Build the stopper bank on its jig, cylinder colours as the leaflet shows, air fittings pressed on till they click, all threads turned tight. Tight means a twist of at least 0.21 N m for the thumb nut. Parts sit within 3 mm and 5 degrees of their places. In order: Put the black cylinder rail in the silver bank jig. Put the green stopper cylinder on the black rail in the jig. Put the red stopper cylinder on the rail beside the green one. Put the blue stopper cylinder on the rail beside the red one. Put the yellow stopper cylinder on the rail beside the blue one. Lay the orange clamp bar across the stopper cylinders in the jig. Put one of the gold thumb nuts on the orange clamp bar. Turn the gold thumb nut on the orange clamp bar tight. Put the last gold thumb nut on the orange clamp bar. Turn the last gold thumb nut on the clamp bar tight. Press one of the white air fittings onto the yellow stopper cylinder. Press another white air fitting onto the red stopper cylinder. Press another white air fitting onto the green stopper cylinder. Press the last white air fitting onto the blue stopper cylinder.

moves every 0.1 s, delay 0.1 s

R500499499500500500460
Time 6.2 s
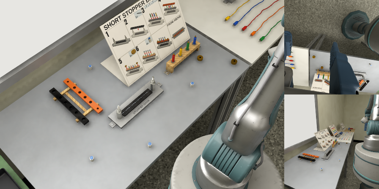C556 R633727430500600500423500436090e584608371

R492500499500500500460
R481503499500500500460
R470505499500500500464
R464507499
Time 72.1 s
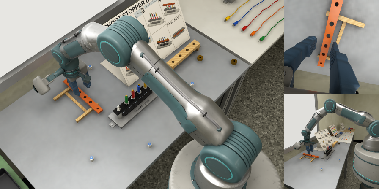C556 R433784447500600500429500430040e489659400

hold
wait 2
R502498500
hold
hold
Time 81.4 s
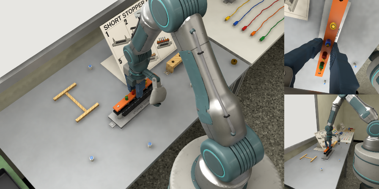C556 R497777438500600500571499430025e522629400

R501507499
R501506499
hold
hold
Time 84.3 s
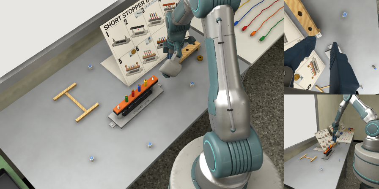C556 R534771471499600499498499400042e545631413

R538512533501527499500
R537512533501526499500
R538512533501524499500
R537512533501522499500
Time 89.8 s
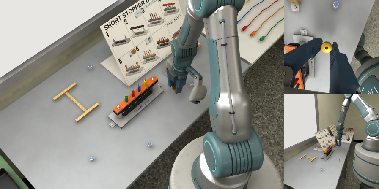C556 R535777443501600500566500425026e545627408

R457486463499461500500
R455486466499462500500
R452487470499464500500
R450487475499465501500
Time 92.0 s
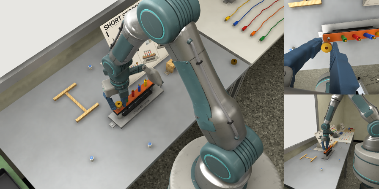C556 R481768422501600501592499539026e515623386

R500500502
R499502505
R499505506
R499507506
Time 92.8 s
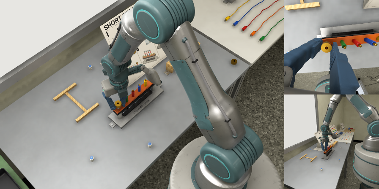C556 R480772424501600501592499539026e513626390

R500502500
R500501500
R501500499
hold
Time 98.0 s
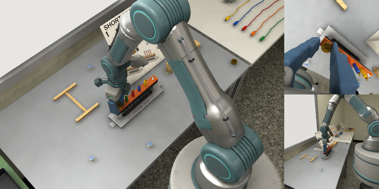C556 R478775426499600500538500593032e511629392

R500497500500485500500
R499496501500470500500
R496496501500455500500
R494498500500445500500
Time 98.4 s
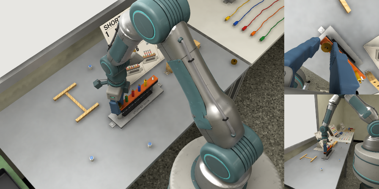C556 R477775426499600500517500599032e511629392

R493499497500441500500
R494499495500441500500
R495499494501441500500
R496499493501441501500
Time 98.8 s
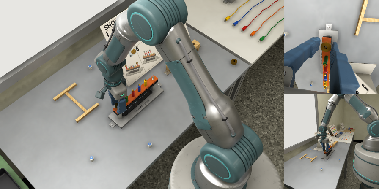C556 R474774426500600500438500578032e510629391

R498499492500441500500
R499499492500441500500
R501499491500441500500
R503498491499441500500
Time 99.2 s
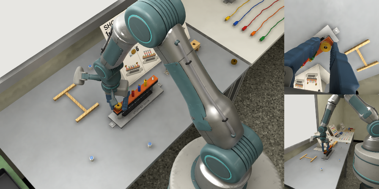C556 R473775423500600501400500502032e508629389

R505498493499441500500
R506499494500442500500
R507499495500442500500
R508499496500441500500
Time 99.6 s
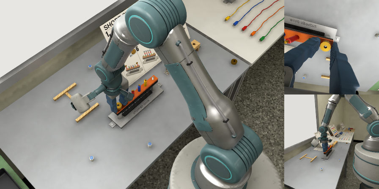C556 R474774420500600501435500424032e509628388

R509499498500441500500
R509499499500441499500
R508499501500441499500
R508499503500441499500
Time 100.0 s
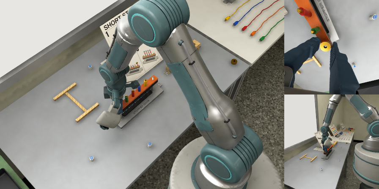C556 R478774419499600501517501401032e511627388

R508499505500441500500
R506498506500441500500
R504498507501441499500
R503499507501442499500
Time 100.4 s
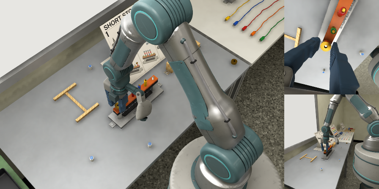C556 R480774421499600500587501450032e512626390

R501500506501450500500
R500500505500459500500
R499500503501471500500
R499500501501481500483
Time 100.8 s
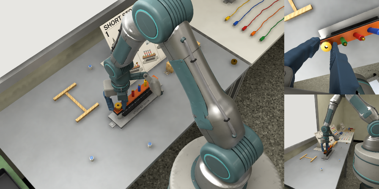C556 R480775424499600500597501523032e513627391

R500500499500491500500
hold
R501499500
R501499500501503500500
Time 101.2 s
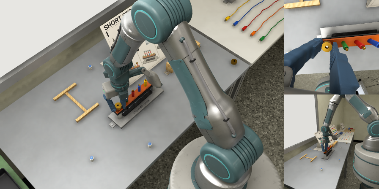C556 R480775424499600500592501539025e512628391

R501499498500515500500
R501499496500530501500
R501499495500544501500
R500499494500554501500
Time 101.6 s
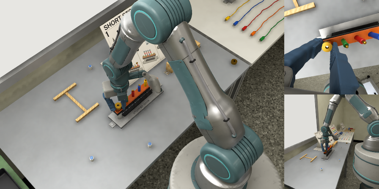C556 R480775423500600501598500518025e512627391

R499499493499558501500
R498499493499559501500
R497499494499559501500
R496499495499559502500
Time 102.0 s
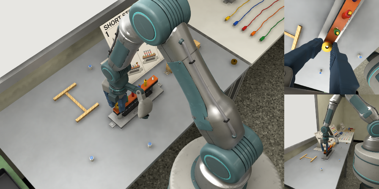C556 R479775421500600501580500439025e511627389

R495499496500559502500
R495499497500559501500
R495499498500559501500
R495499500500559501500
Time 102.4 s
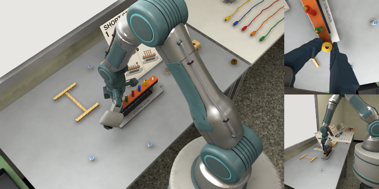C556 R477775420501600500504500400025e510627389

R495499501500559501500
R496499502501559501500
R497499503501559501500
R498499504501560501500
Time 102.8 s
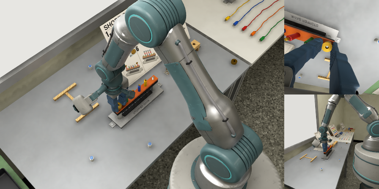C556 R474775421500600500426500433025e509628389

R499499504501560501500
R500499504501559500500
R501499504501559500500
R503499504501559500500
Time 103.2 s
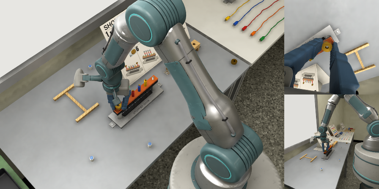C556 R474775424500600499401500514025e509629390

R504499503500559500500
R505499502500560500500
R505499501500560500500
R506499500500558500500
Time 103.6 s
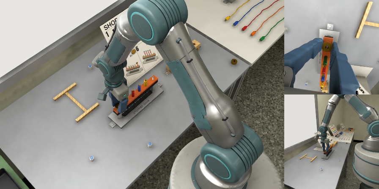C556 R475775426499600500448500586025e510629392

R505499499500550500500
R504499499500541500500
R503499498500530500500
R502499499500519500500
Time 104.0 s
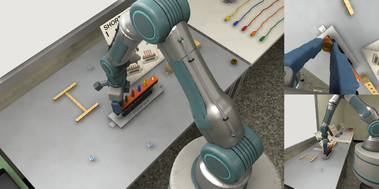C556 R478775426499600500520500598025e511629392

R500499499500509500500
R500499499
hold
hold
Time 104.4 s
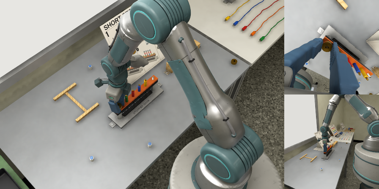C556 R478775426499600500537500593025e511629392

R500499499500500500510
R500499499500500500507
hold
hold
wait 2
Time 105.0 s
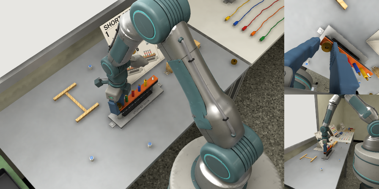C556 R478775426499600500538500593032e511629392

R499498500500492500500
R498497501500478500500
R496497502500462500500
R494498501500450500500
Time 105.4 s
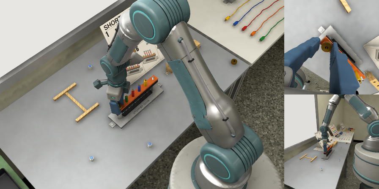C556 R477775426499600500517500599032e511629392

R493499498500443500500
R494499496500441500500
R495499494500441500500
R495499493500441500500
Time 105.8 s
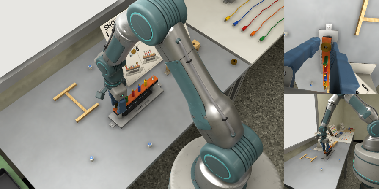C556 R474775426500600500438500578032e510629392

R497499493500441501500
R499499492500441501500
R500499492500441500500
R502498491500441500500
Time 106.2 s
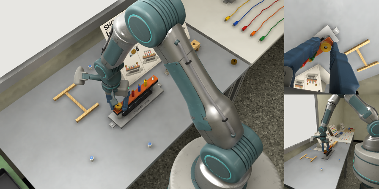C556 R473775423500600500400500502032e509629390

R504498492500441500500
R505499493500441500500
R507499494500441500500
R508499496499442500500
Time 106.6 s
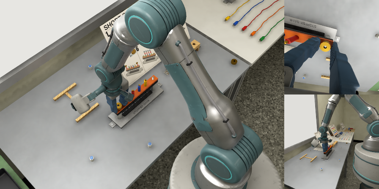C556 R474775420500600501435500424032e509628388

R508499498500442499500
R509499499500441499500
R509499500500441500500
R509499502500441500500
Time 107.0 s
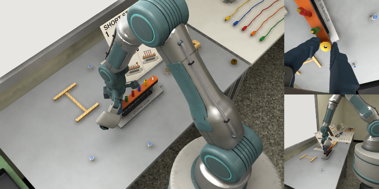C556 R478775419499600501517501401032e510627388

R508499504500441499500
R506498505500441499500
R505499506500441500500
R504499507501441500500
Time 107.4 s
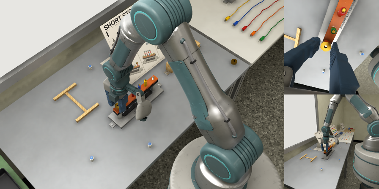C556 R480775421499600500587501450032e512627389

R502499507501445500500
R500499505501454499500
R499500504501465499500
R499500502501476500500
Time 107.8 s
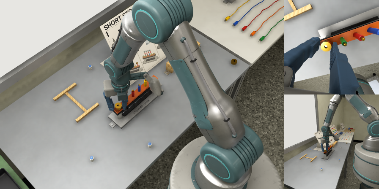C556 R481775424499600500597501523032e513627391

R500500500500487500483
R500499499500495500500
hold
hold
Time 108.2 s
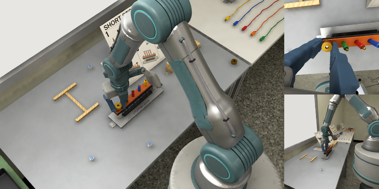C556 R480775424500600500592500540025e512628391

R501499499500508501500
R502499497500522501500
R501499495500538501500
R501499494500550501500
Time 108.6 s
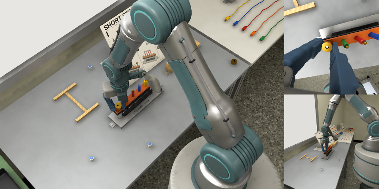C556 R480775423500600500598500519025e512628391

R500499493500556501500
R499499493499559501500
R497499494499559501500
R496499494499559502500
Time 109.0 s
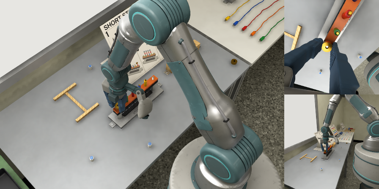C556 R479775421501600501580500439025e511627390

R496499495500559502500
R495499497500559502500
R495499498500559501500
R495499499500559501500
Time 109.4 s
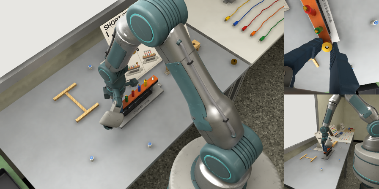C556 R477775420501600500504500400025e510627389

R495499500500559501500
R496499501500559501500
R496499502501559501500
R497499503501559501500
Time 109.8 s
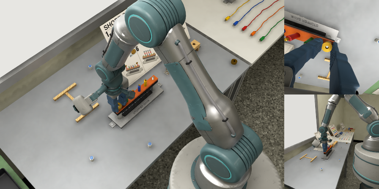C556 R475775421500600500426500433025e509628389

R499499504501560501500
R500499504501560501500
R501499504501559500500
R502499504500559500500
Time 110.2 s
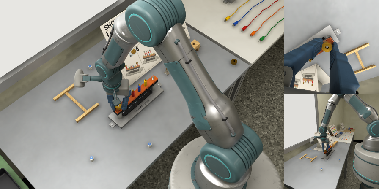C556 R474775424500600500401500515025e509629390

R503499504500559500500
R504499503500559500500
R505499502500560500500
R506499501500560500500
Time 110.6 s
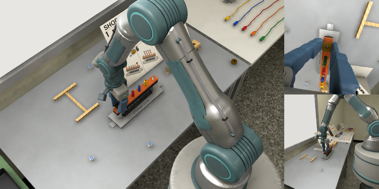C556 R475775426499600500448500585025e510629392

R506499500500554500500
R505499499500546500500
R504499498500535500500
R503499498500524500500
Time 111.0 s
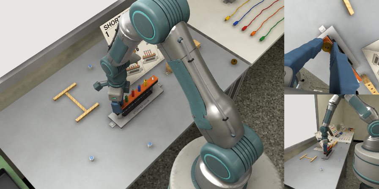C556 R478775426499600500521500598025e511629392

R501499499500514500500
R501499499
R500499499
hold
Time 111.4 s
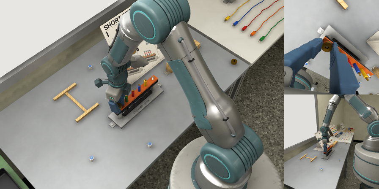C556 R478775426499600500537500593025e511629392

hold
R500499499500500500510
R500499499500500500507
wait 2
R500498500500492500500
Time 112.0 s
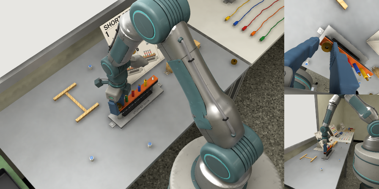C556 R478775426499600500537500593032e511629392

R498497501500478500500
R496497502500463500500
R494498501500450500500
R493499498500443500500
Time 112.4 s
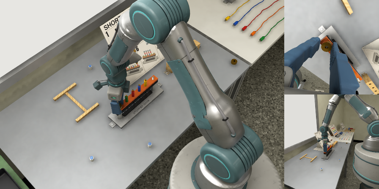C556 R477775426499600500508500600032e511629392

R493499496500441500500
R494499494500441500500
R496499493500441500500
R497499493500441501500
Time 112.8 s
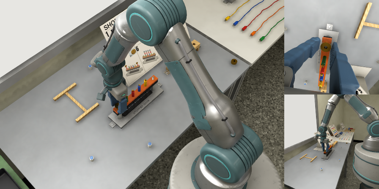C556 R474775425500600500430500571032e509630391

R499499492500441501500
R501499492500441500500
R502499491500441500500
R503498492500441500500
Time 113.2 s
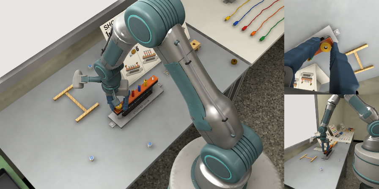C556 R473775422500600500400500491032e508629390

R505498493500441500500
R507499494500441500500
R508499496500442500500
R508499498500442500500
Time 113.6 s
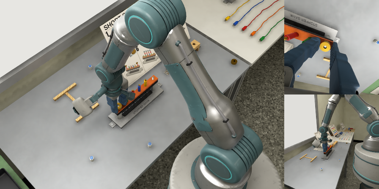C556 R475775419500600501444500417032e509628388

R509499498500441499500
R509499500500441499500
R508499502500441499500
R508499504500441499500
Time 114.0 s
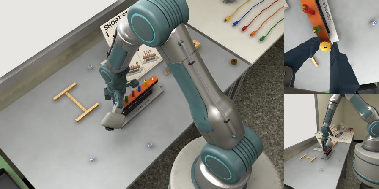C556 R478775419499600501527501404032e511627388

R507499505500441499500
R506499506500441500500
R504499507500441500500
R502499507501445500500
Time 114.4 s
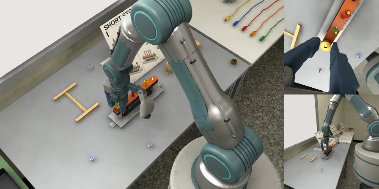C556 R481775421499600500592501460032e512627390

R500499506501454499500
R499500504501465499500
R499500502501476500500
R499500500500487500483
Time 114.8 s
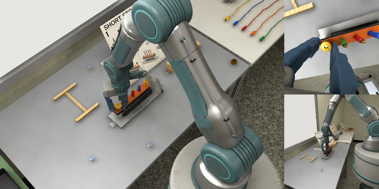C556 R481775424500600500596500528032e512628391

R500499500500495500500
hold
hold
hold
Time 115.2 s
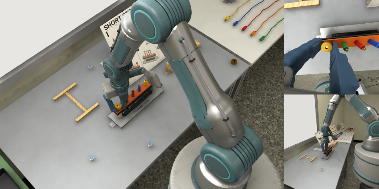C556 R480776424499600500592500539026e512628392

hold
R502498498500508501500
R502498497500522501500
R502498495500538501500
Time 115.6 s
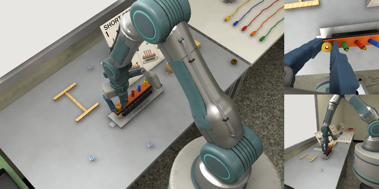C556 R480776424500600500593500536025e512628391

R501498493500550501500
R500498493499557501500
R499498492499559501500
R497498493499559501500
